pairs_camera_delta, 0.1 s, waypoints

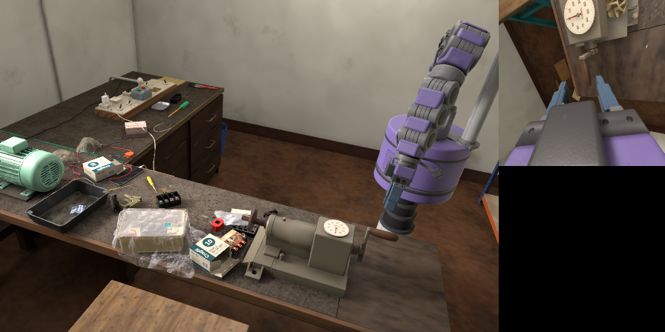R 418 113 1092, -29 93 21, 29 -12 95, 53. Base. Camera 938, 7 -85 -52

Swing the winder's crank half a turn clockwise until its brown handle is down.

position x=-1 y=-1 z=+0 rotation rx=+0.5 ry=-0.4 rz=-0.1 | base forward=-3 left=+5 turn_left=+0.0
